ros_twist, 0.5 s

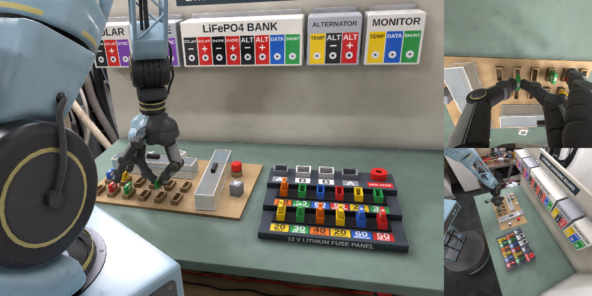R 460 344 74, -3 6 -100, -46 89 7, 1, tips 0 -13 174, 30 101 174, 0 11 177, -30 101 174. Camera -12 -388 527, 63 66 -41, 70 -71 -6

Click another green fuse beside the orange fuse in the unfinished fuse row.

twist: {linear: {x: 0.096, y: -0.139, z: 0.102}, angular: {x: 0.02, y: 0.01, z: 0.02}}
gripper: {position: 0.000}
thumb: {thumb_x: 0.000, thumb_y: 0.000, thumb_z: 0.000}
index: {index_x: 0.000, index_y: -0.008, index_z: 0.003}
middle: {middle_x: 0.000, middle_y: 0.000, middle_z: 0.000}
ring: {ring_x: 0.000, ring_y: 0.000, ring_z: 0.000}
